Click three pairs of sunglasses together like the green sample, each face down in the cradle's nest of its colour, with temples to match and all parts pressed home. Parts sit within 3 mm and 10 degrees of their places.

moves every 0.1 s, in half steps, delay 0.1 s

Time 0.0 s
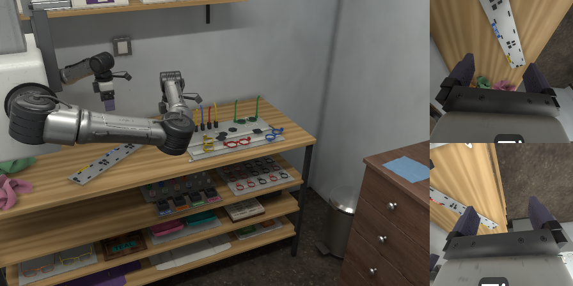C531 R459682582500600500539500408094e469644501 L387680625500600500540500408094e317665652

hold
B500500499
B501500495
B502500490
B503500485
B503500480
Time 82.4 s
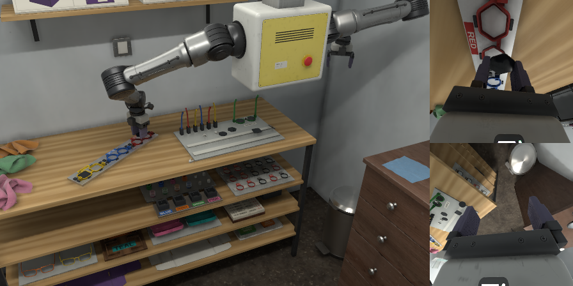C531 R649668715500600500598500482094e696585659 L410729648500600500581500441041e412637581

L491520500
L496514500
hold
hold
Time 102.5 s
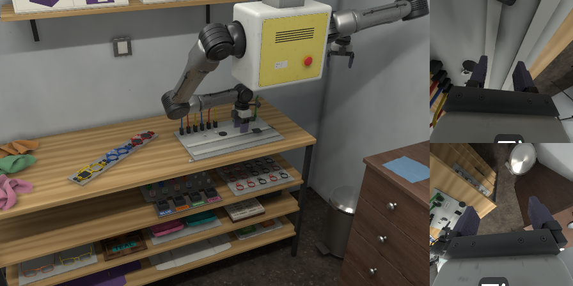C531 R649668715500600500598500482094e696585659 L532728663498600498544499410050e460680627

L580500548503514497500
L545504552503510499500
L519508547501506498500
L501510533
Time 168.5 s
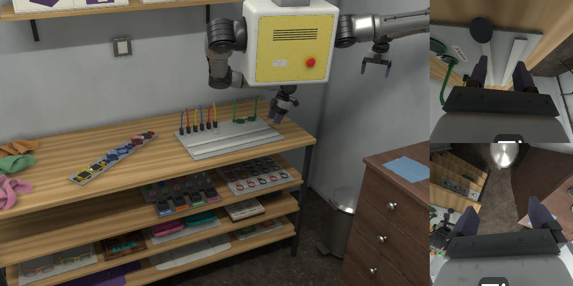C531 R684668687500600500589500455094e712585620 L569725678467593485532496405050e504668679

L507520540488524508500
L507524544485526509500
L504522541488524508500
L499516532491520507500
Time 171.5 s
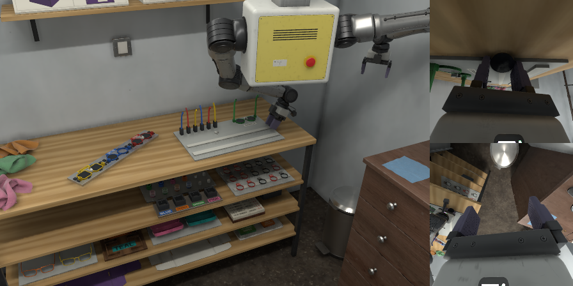C531 R684668687500600500589500455094e712585620 L568738689456587479530493405041e515668678

L500502500500500500495
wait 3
L502494501
L502484501
L496466498500498500500
L483454495503496499500
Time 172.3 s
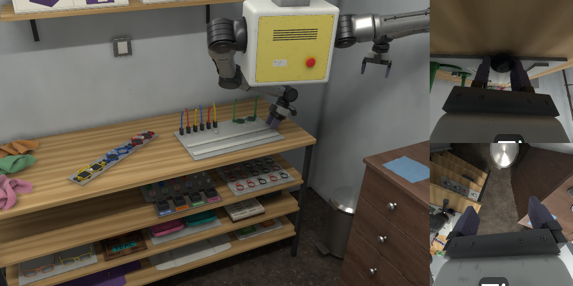C531 R684668687500600500589500455094e712585620 L568737689456587479530492405040e515667678

L458456486505496498500e434478526
L431466472506492496500e410474526
L406482461506490496500e388484508
L387494453507488494500e371496486
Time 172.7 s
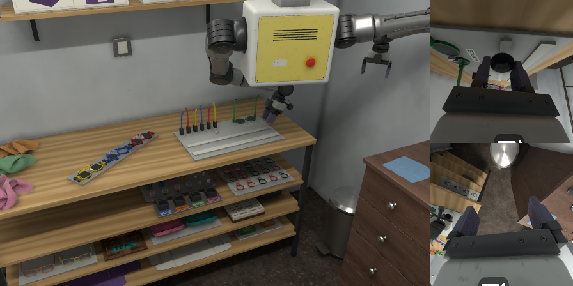C531 R684668687500600500589500455094e712585620 L560728686458589481533495406040e502664683

L380502450509488495500e367498471
L382502451509486495500e368492463
L384502452507486494500
L382500451508488492500
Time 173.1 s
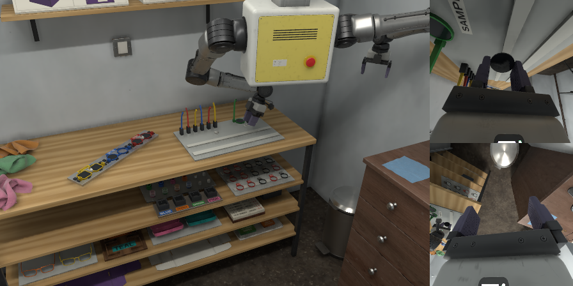C531 R683668687500600500589500455094e712585620 L536727676464592483542500409040e475662677

L382500451509488493500
L382500451509486495500
L384502452507486494500
L384502452508488492500
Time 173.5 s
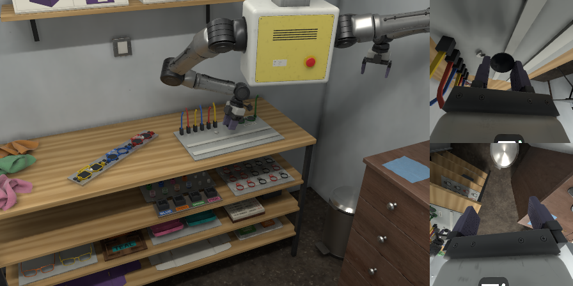C531 R684668687500600500589500455094e712585620 L511727665470594486550503414040e449657664

L382502451508488492500
L384500452507486494500
L384500452507486494500
L384500452508486492500
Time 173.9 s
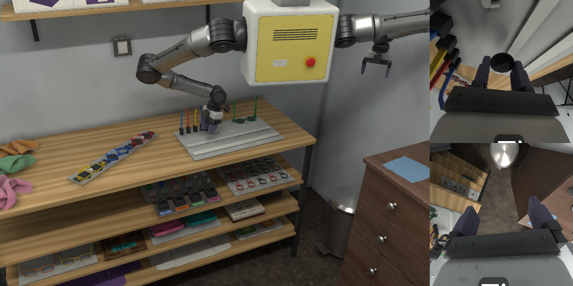C531 R684668687500600500589500455094e712585620 L487728655476596488558505419040e427646644

L384500452508486492500
L383500454508486492500
L383500454508488492500
L383500454508488492500
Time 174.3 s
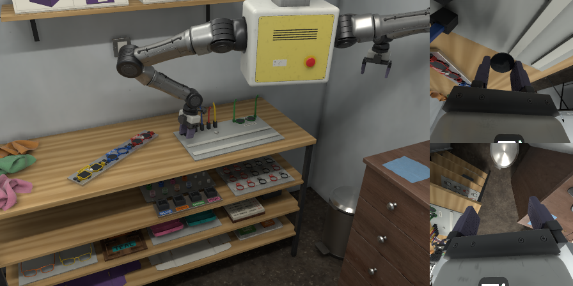C531 R684668687500600500589500455094e712585620 L462728645482598491567506426040e414629621

L384500452506486492500
L384500452506486492500
L384500452506486492500
L384500452506486492500
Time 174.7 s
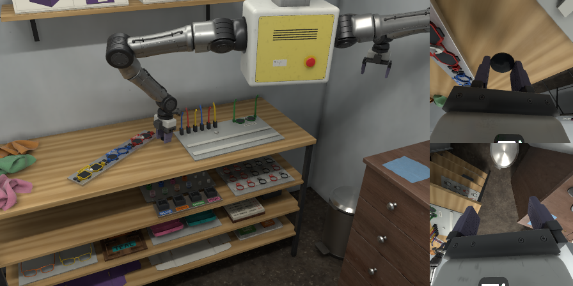C531 R684668687500600500589500455094e712585620 L438728635489599495574505433040e411614605

L383500454506486492500
L386498455504486491500
L397498466503488493500
L409500478504490495500
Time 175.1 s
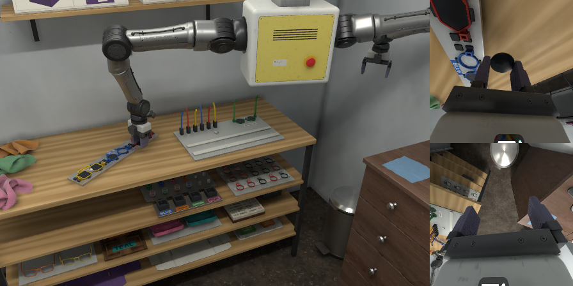C531 R684668687500600500589500455094e712585620 L413728624496600498581502441040e411605597

L425504498503492497500
L436508516502494496500
L456516527
L475522526
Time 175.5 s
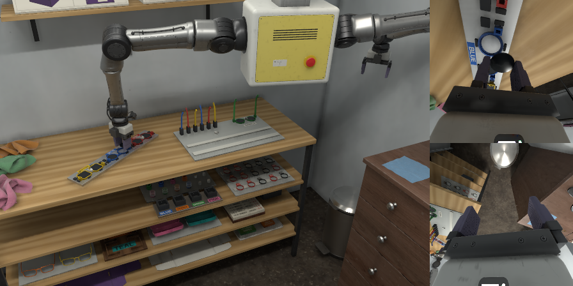C531 R684668687500600500589500455094e712585620 L396728623499600500584501446040e411606598

L492522518
L499518508
L500510500
hold
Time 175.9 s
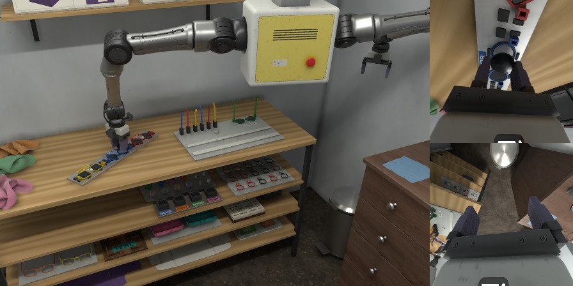C531 R684668687500600500589500455094e712585620 L393733627500600500584500446040e411611601

hold
L500500500
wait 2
L502510501503500499500
L502518501
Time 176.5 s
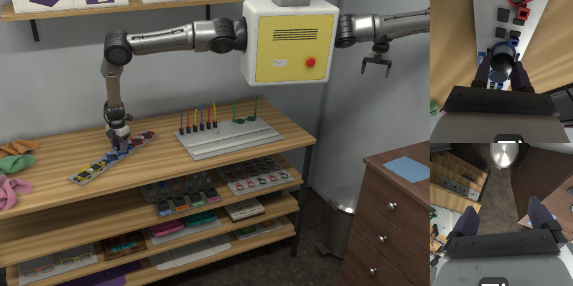C531 R684668687500600500589500455094e712585620 L393733627500600500584500446040e411611602

L503520499503500499500
L503516499
hold
hold
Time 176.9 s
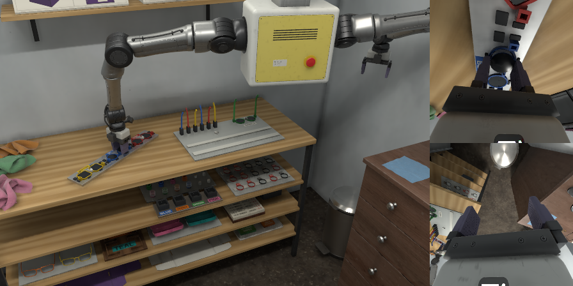C531 R684668687500600500589500455094e712585620 L393737627500600502584501446040e411614603

L500500500
hold
L500500500500500500510
L500500500500500500506
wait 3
